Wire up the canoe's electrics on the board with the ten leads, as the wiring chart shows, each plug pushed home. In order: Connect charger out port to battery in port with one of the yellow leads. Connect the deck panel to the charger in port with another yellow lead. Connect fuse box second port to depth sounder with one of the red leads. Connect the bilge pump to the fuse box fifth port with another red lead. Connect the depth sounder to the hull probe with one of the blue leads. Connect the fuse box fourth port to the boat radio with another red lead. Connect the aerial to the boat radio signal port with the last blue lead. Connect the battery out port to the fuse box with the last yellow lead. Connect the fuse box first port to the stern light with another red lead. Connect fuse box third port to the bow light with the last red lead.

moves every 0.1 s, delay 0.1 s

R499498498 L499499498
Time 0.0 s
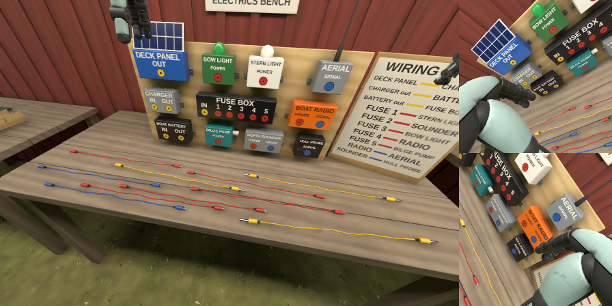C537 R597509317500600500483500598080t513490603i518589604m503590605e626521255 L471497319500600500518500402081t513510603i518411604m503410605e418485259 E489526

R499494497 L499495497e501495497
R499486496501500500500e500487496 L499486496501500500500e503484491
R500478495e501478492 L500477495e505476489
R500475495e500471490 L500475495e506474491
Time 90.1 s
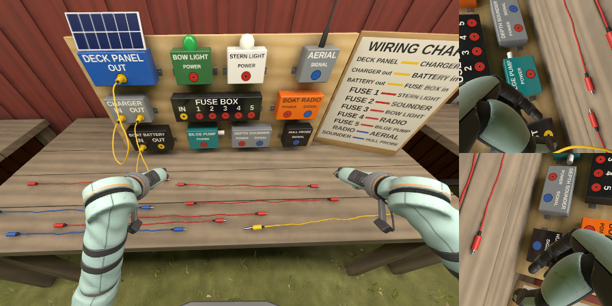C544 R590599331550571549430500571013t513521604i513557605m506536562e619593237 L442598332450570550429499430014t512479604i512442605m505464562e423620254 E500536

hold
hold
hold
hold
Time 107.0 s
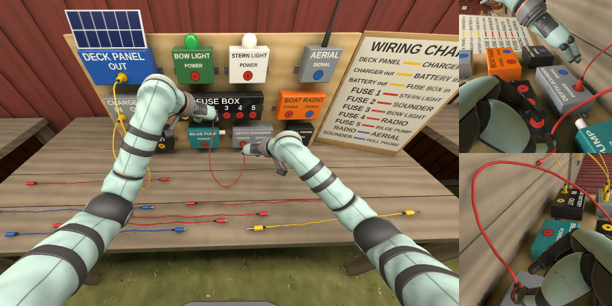C544 R523608369509572569401501513011t513522605i513557605m506536562e586596284 L482573369492576564401500488012t513477604i512444605m506463561e431586298 E500536

R542493474500512500500 L479513478500488501500m500500501
R545493476500512500500e526506472 L478515481500487500500e491520481
R546493477500513499500 L477516481501487501500e492521479
R546493477500513499500 L477516481501488501500e491519479
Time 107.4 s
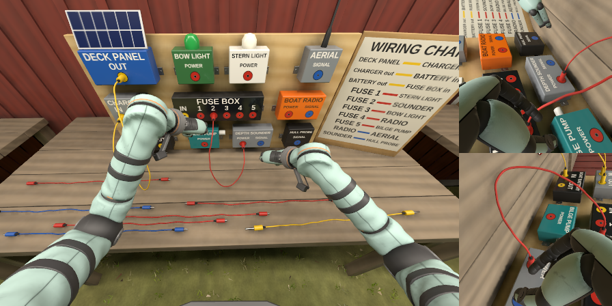C544 R540604357521572566405500530011t513522605i513557605m506536562e598599272 L473578359480575563405500470012t513478604i512444605m506463562e425595290 E500536

R546494477500513500500 L477516482501488501500
R547494478500512499500 L477516482501488501500i500499501
R547493478501512499500 L478516482501488501500
R546493478501513499500 L478516482502488501500
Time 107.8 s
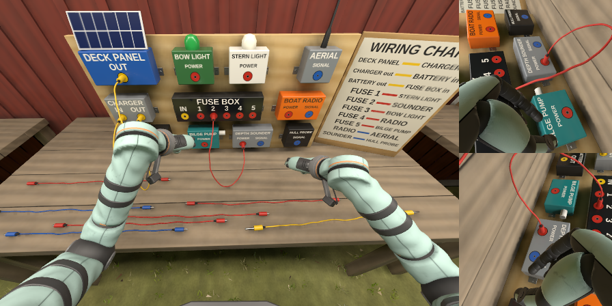C544 R561602347533571562412500547011t513522605i513557605m506536562e609599259 L463586352468573560412499453012t513478604i512443605m506463562e421604280 E500536

R546493477500513499500e518495467 L477516482502488501500i500501500
R546493478500512500500e516494467 L477516483501488501500
R542494480500511500500e513493470 L480514485501489501500
R535495483500509499500e510494475 L483511487501491501500
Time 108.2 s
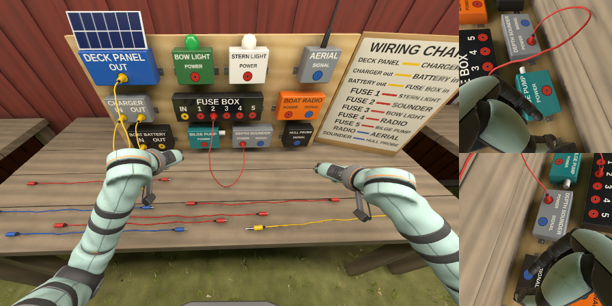C544 R581600337544571556422499562011t512522605i513557605m506536562e618596244 L452594344457572555422500438012t513478604i513443606m506463562e417610269 E500536

R525496488500507499500 L488507490500493501500
R516497493500505499500 L492505494500495500500
R508498496 L496502497
R502498498
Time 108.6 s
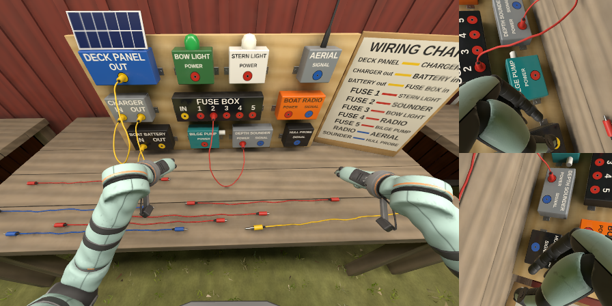C544 R593598332549571551429500570011t512522605i513557605m506536562e621593236 L447598340450571550429500430012t513478604i513443606m506463562e415613263 E500536

hold
hold
B499499500
B491496500
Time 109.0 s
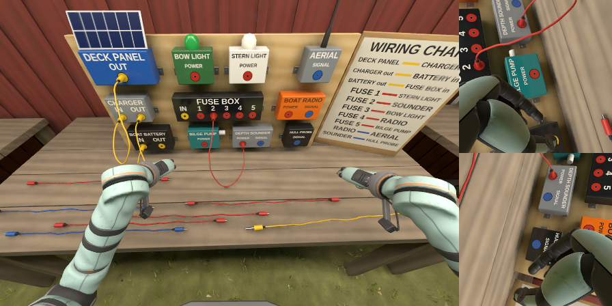C544 R593598331550570550429500570011t512522605i513557605m506536562e621593235 L446598340450571550429500430012t513478604i513443606m506463562e415614262 E500536

B478489500
B466483500
L503494492501500501500 B462482500
B467485500
